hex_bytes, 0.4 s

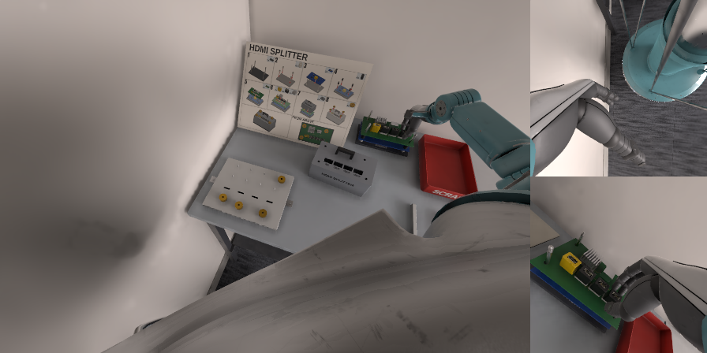R 491 544 535, -1 100 -1, 33 1 94, 25, tips 16 27 124, 21 67 125, 4 67 125. L -208 835 -229, 31 70 -64, 28 -71 -65, 96, tips 15 12 123, 21 -106 124, 4 -106 125. Base. Head -26 57. Camera 1479, 0 84 54, 100 0 0

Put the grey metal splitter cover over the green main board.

8337C96AD800800800BF78008008008007FC80D800800800800800800800800800000800800800800800800800800800800800800800800
